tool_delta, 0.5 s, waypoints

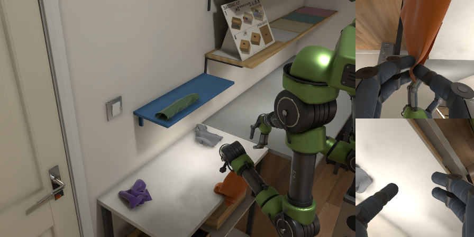R 380 931 1408, -24 95 19, 28 26 -92, 44, tips 0 -31 145, 12 30 146, -12 30 146. L 285 919 1232, 52 70 49, -69 0 72, 0, tips 0 6 143, 12 -8 145, -12 -7 145. Camera 1093, 1 50 87, 100 -1 0

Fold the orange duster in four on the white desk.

R500500500500500500501t500500500i500499500m500500500 L495488497t500494498i500505498m500505498
